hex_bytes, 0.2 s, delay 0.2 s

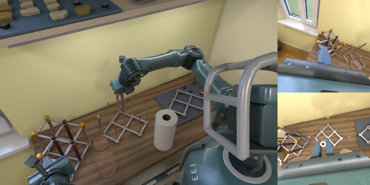R -81 580 621, -25 88 41, 85 0 52, 14. L -300 589 304, -54 49 68, 78 -1 63, 0. Base. Camera 906, -1 69 73, 100 1 0

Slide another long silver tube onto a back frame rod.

7BD74581C81D8047DCEF6800800800800800800FFF800800800
